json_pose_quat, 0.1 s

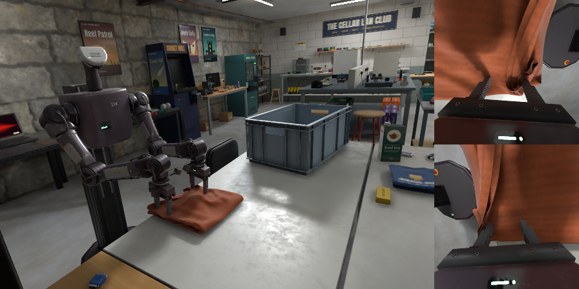R 541 -83 25, -11 0 -99, 99 -2 -11, 59. L 558 132 25, -10 0 -100, -99 3 10, 70. Base. Camera 1327 -702 589, -58 76 -30, 81 59 -8
{"right": {"position": [0.541, -0.083, 0.025], "rotation": [0.040, -0.714, -0.698, 0.037], "gripper": 0.059}, "left": {"position": [0.558, 0.132, 0.025], "rotation": [0.033, 0.697, -0.716, -0.035], "gripper": 0.070}, "base": [0.000, 0.000, 0.000]}

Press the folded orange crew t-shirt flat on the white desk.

{"right": {"position": [0.538, -0.083, 0.023], "rotation": [0.040, -0.714, -0.698, 0.038], "gripper": 0.065}, "left": {"position": [0.554, 0.132, 0.023], "rotation": [0.031, 0.697, -0.716, -0.032], "gripper": 0.077}}
